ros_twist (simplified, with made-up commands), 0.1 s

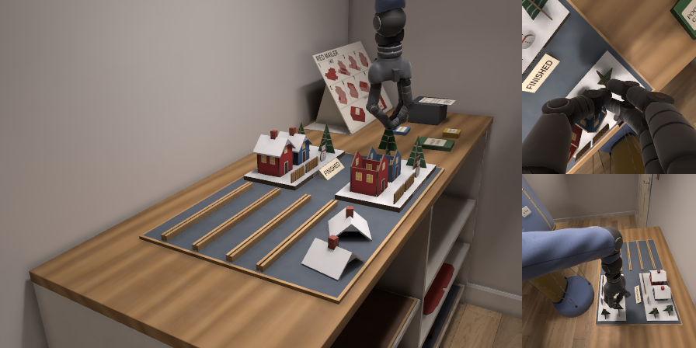R 674 -452 147, -1 -13 -99, -74 -67 10, 0, tips 0 -7 175, 15 6 177, -15 5 176. Base. Camera 197 791 513, 55 -75 -37, -81 -58 -4

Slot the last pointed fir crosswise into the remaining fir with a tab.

twist: {linear: {x: -0.002, y: 0.001, z: -0.026}, angular: {x: 0.00, y: 0.00, z: 0.00}}
gripper: {position: 0.000}
thumb: {thumb_x: 0.000, thumb_y: 0.000, thumb_z: 0.000}
index: {index_x: 0.000, index_y: 0.000, index_z: 0.000}
middle: {middle_x: 0.000, middle_y: 0.000, middle_z: 0.000}
cmd_vel: {linear: {x: 0.000, y: 0.000}, angular: {z: 0.00}}
